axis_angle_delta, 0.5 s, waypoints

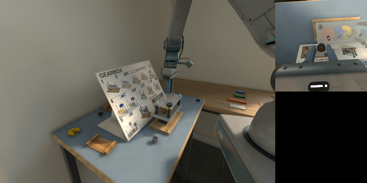R 345 -330 987, 0 1 -100, 31 95 1, 33. Base. Camera 345 320 1231, 24 -90 -37, -97 -25 -1

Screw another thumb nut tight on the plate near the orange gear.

position: 0.0 -0.1 -0.1; rotation: 0.00 -0.01 1.00 58.5
base: 0.0 0.0 0.0
